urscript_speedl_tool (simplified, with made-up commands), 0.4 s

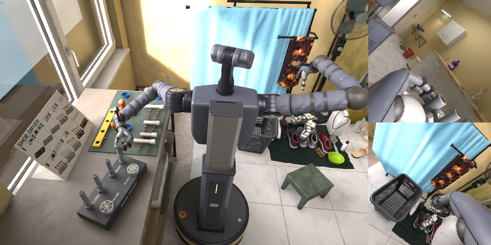R 669 851 1206, 0 100 0, 11 0 99, 96, tips 15 -12 123, 21 106 124, 4 106 125, -13 107 122, -28 104 102. L -335 937 795, -29 0 -96, -96 0 29, 16, tips 16 -32 124, 24 -63 125, 7 -63 125, -10 -43 56, -22 -42 51. Base. Camera 1113, -1 70 72, 100 1 0

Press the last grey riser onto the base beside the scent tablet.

right: speedl(in_tool([0.000, 0.000, 0.000, 0.00, 0.00, 0.00]), a=5)
right: rq_move(0)
right: set_thumb([0.000, 0.000, 0.000])
right: set_index([0.000, 0.000, 0.000])
right: set_middle([0.000, 0.000, 0.000])
right: set_ring([0.000, 0.000, 0.000])
right: set_little([0.000, 0.000, 0.000])
left: speedl(in_tool([-0.018, 0.000, 0.000, 0.00, 0.00, 0.00]), a=5)
left: rq_move(255)
left: set_thumb([0.010, -0.059, -0.044])
left: set_index([-0.005, 0.029, -0.016])
left: set_middle([-0.001, 0.026, -0.018])
left: set_ring([0.001, 0.001, 0.003])
left: set_little([0.000, 0.000, 0.000])
set_base([0.000, 0.000, 0.000])
